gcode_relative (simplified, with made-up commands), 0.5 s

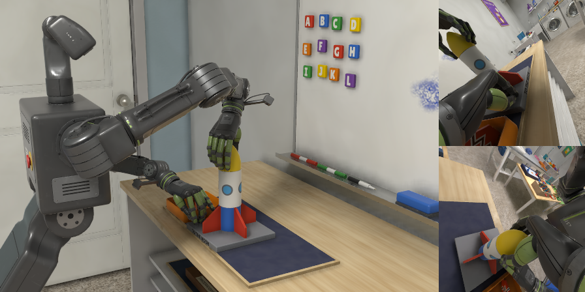R 460 -67 230, -1 0 -100, -72 -69 1, 58, tips 15 11 124, 21 84 125, 3 84 126, -13 76 121, -28 79 109. L 378 3 41, 19 -48 -86, -29 81 -52, 0, tips 14 -47 122, 22 -51 126, 3 -50 126, -12 -47 121, -28 -90 109. Base. Camera -184 -1321 643, 42 87 -25, 90 -44 -1

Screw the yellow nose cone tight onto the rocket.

T1 G91 G1 X-0.3 Y-0.7 Z-0.1 A-0.1 B0.0 C-11.1 S42.9
T2 G91 G1 X0.0 Y0.0 Z0.0 A0.0 B0.0 C0.0 S0.6
